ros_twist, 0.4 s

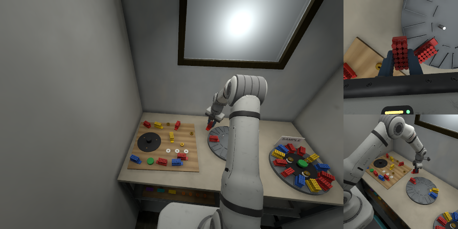R 682 -51 122, 5 4 -100, -62 -78 -6, 25. Base. Camera 6 159 807, 73 7 -67, 10 -99 0

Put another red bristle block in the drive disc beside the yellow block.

twist: {linear: {x: 0.061, y: -0.268, z: 0.000}, angular: {x: 0.06, y: -0.08, z: 0.24}}
gripper: {position: 0.017}
cmd_vel: {linear: {x: 0.000, y: 0.000}, angular: {z: 0.000}}
